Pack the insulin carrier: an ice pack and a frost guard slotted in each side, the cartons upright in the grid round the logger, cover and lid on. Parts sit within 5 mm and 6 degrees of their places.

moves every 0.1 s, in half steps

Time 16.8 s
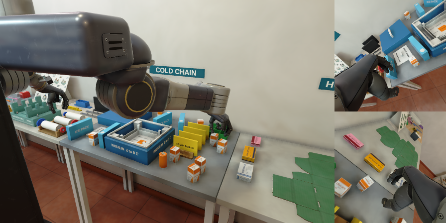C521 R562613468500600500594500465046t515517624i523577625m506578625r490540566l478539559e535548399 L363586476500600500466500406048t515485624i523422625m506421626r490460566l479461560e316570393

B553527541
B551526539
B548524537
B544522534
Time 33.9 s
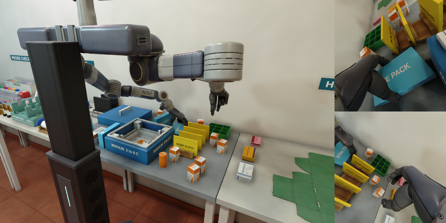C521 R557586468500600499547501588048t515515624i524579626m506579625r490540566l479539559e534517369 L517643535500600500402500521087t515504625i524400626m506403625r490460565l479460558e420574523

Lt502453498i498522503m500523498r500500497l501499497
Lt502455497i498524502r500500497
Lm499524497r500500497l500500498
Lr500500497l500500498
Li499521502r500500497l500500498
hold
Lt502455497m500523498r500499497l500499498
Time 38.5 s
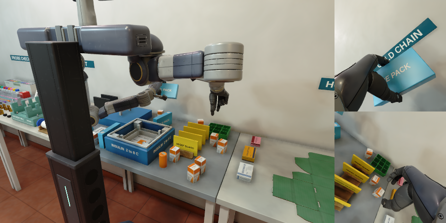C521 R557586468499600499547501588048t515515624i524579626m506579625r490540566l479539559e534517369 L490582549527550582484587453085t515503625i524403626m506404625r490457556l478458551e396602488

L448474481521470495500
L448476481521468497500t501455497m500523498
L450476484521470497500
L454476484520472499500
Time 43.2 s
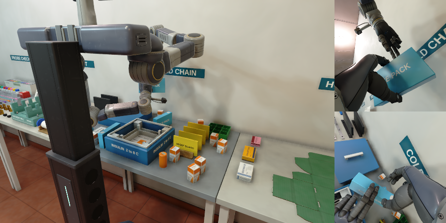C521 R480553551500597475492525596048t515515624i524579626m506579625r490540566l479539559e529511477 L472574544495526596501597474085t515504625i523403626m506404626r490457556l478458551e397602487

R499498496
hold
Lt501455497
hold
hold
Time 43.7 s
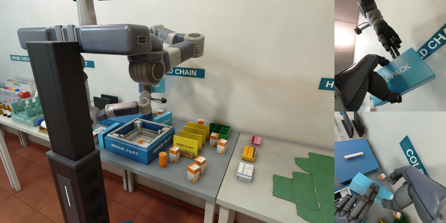C521 R480553551500597475492525597048t515515624i524579626m506579625r490540566l479539559e529511477 L472574544495526596501597474085t514504625i523403626m506404626r490457556l478458551e397602487

R497512493
R498528489
R498536488
R498534488
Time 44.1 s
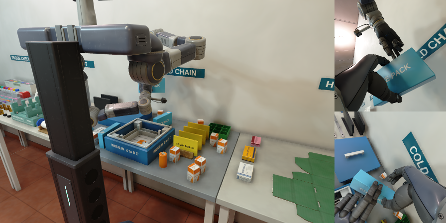C521 R480560549500597475492525596048t515515624i524579626m506579625r490540566l479539559e531514477 L472574544495526596501597474085t514504625i524403626m506404626r490457556l478458551e397602487

R498530488e509510493
R498524489
R497514493
hold
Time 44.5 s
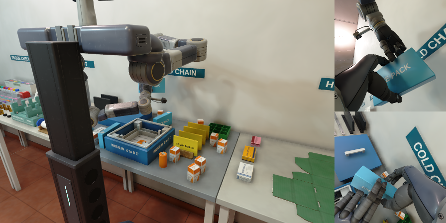C521 R480564548500597475492525597048t515515624i524579626m506579625r490540566l479539559e533516476 L472574544495526596501597474085t514504625i524403626m506404626r490457556l478458551e397603487

Lt504455498i499518502
Rt500505500i500495500m500495500
Ri500494500
Rt500501500i500499500m500499500
Rt501509499i499496499m500496499r500500499l500500499
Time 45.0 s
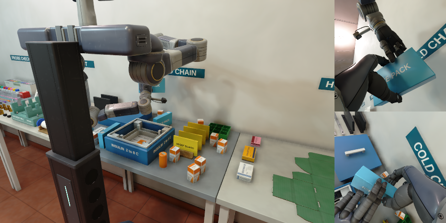C521 R480564548500597475492525597040t515519624i524574626m506575625r490540566l479539559e533516476 L472574544495526596501597474085t514504625i524403626m506404626r490457556l478458551e397603487

Rt500503500i500495500m500496500r499500500l500501500
Rt500504500m500495500l500500501
Rt500503500i500496500m500496500r500500501l500500501
Ri500499500m500495500
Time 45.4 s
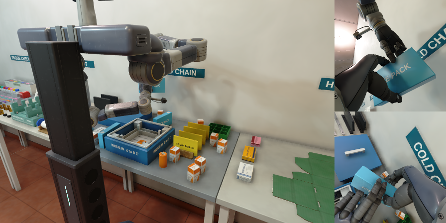C521 R480564548500597475492525597031t515524624i524570626m506570625r490540566l479539560e533516476 L472574544495526596501597474085t514504625i524403626m506405626r490457556l478458551e397603487

Rt500499500m500495500
Rt500507499i499495499m500497499r500500499l500500499
Rt501520494i499488497m500492496r500500497l500500497
Rt503533489i498484495m499487494l501500497
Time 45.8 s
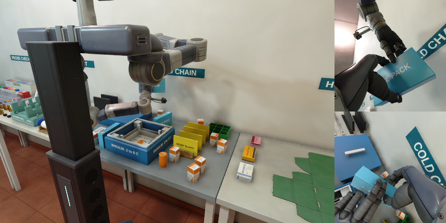C521 R480564548500597475492525597028t515525624i524568625m506568625r490540564l478539558e533516476 L472574544495526596501597474085t515504625i524403626m506404626r490457556l478458551e397603487

Rt503533488i498483495m499485494r500500497
Ri498482495m499484494r500500497l501501497
Rr500500497
Rr500500497
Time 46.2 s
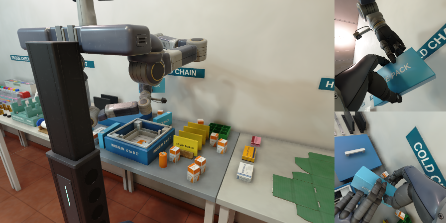C521 R480564548500597475492525597027t515526624i524568626m506568625r490540561l479540555e533516476 L472574544495526596501597474085t515504625i524403626m506405626r490457556l478458551e397603487

Rr500500497l500500498
L498498498t503465500i499513502m499517499
Rr500501497l500501498 Lt501488502i500504501m500506500
Lt500501500i500499500m500499500
Lt499502500i500498500m500498500
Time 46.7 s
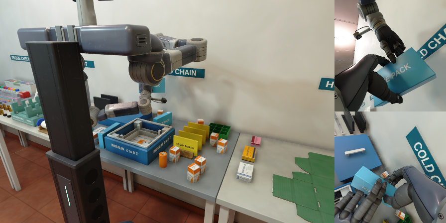C521 R480564548500597475492525596027t515526624i524568626m506568625r490541557l479541552e533516476 L472574544495526596501597474088t515506624i524402626m506404626r490457556l478458551e397603487

Rr499501499l500501499 Lt500501500i500498500m500496500
Lt500501500i500497500m500495500
Lt500503500i500495499m500492500r500502504l500502504
Rr500502499 Lt500503499i500495498m500493500r500501503l500501503
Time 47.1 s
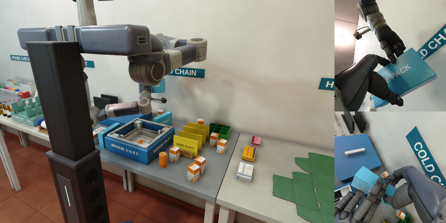C521 R480564548500597475492525597027t515526624i524568626m506568625r490541557l478542551e533516476 L472574544495526597501597474096t515512623i524397625m506398626r490457557l478459552e397603487

Lr500502507l501502506
Lr500500504l500500503
Lr500500504l500500503
Lr500500502l500500502
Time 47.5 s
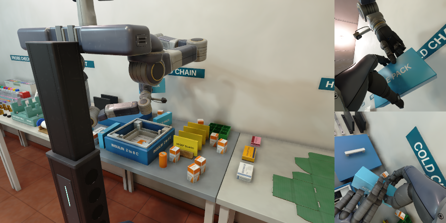C521 R480565548500597475492525597027t515526624i524568626m506568625r490543556l478542551e533516476 L472574544495526596501597474096t516514622i524394624m506394626r490459564l478460557e397603487

Lt499498501r500500502
hold
Lr500501501l501500501
Lr500501501
Ll501501501
Lt500499500r500500501
L499498496
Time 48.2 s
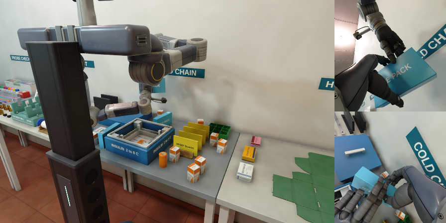C521 R480564548500597475492525597027t515526624i524568626m506568625r490543556l478542551e533516476 L472574544495526596501597474096t515512623i524394624m506394626r490460566l479461559e397603487

L498496486t500499500
L500492474t499499500
L500488460
L502486452t500501500
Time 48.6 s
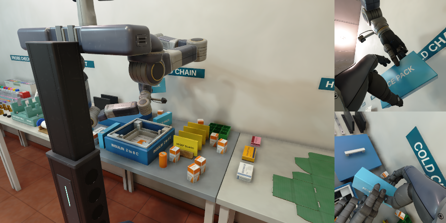C521 R480565548500597475492525597027t515526624i524568626m506568625r490543556l478542551e533516476 L472572537495526596501597474096t514511623i524394624m506394626r490460566l479461560e398603487

L501488456
L500490465
L499494482
R498496498
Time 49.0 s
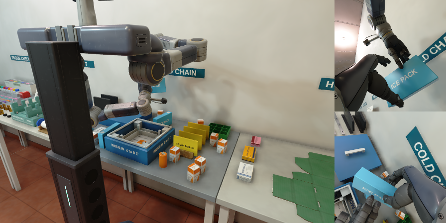C521 R480565548500597475492525597027t515526624i524568626m506568625r490543556l478542551e533516476 L472570532495526596501597474096t515513623i524394624m506394626r490460566l479461560e399602487

L498500498
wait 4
L499498496
hold
hold
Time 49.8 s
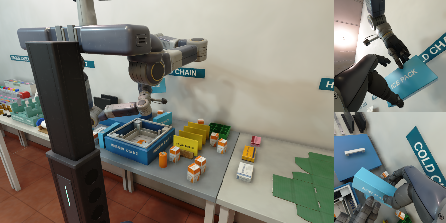C521 R480565548500597475492525597027t515526624i524568626m506568625r490543556l478542551e533516475 L473570531495526596501597474096t515512623i524394624m506394626r490460566l479461560e399602487

hold
R500490488502496500500 L483490495500504502500t500499501i500501501m500501500
R502486474502490500500 L465478490497510506500t500497501i500503502m500503500
R503488454504484501500 L446466483496518512500t500495501i500505502m500502500r500500499
